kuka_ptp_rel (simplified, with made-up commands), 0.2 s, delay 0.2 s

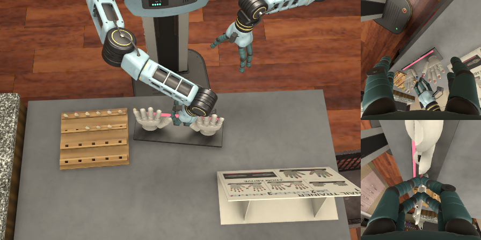R joints 98 -4 -112 54 -70 101 -117, 487 -30 156, -23 -32 -92, 97 -17 -18, 0, tips 19 -7 129, 19 5 131, -19 5 130, -19 -4 130. L joints 85 70 -60 139 103 -93 -74, 344 176 275, 15 -21 -96, 81 58 0, 112, tips 18 66 131, 19 -66 131, -19 -66 131, -19 66 131. Torso joints 719. Base. Camera 994 -103 1445, -35 6 -93, 16 99 0

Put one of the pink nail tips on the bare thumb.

R: PTP_REL {A1 -0.41, A2 -0.54, A3 -0.14, A4 -0.75, A5 -0.13, A6 -0.10, A7 -0.16}
R: GRIP(0.4)
L: PTP_REL {A1 -0.06, A2 0.20, A3 0.02, A4 0.00, A5 0.03, A6 0.07, A7 -0.19}
